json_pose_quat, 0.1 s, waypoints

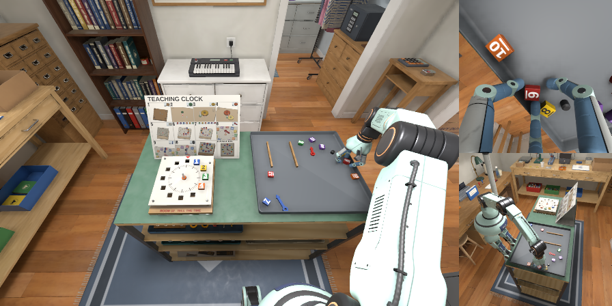R 567 -346 27, 0 0 -100, 86 51 0, 43, tips 0 -30 147, 25 14 146, -26 15 146. Base. Head 0 50. Camera 47 210 702, 64 0 -77, 0 -100 0
{"arm": {"position": [0.567, -0.346, 0.027], "rotation": [0.000, 0.494, 0.870, -0.002], "gripper": 0.043, "thumb": [0.000, -0.030, 0.147], "index": [0.025, 0.014, 0.146], "middle": [-0.026, 0.015, 0.146]}, "base": [0.000, 0.000, 0.000], "head": [0.000, 0.873]}

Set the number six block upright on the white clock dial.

{"arm": {"rotation": [0.001, 0.496, 0.868, 0.001], "gripper": 0.034, "thumb": [0.000, -0.025, 0.147], "index": [0.021, 0.012, 0.146], "middle": [-0.022, 0.013, 0.146]}, "head": [0.017, 0.876]}
